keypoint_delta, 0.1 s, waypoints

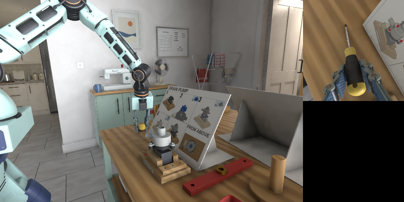R -62 289 782, -7 95 30, 98 1 22, 31. Base. Camera 374, -1 20 98, 100 4 0

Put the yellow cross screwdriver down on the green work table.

R501515497508503492499502490 B500500500
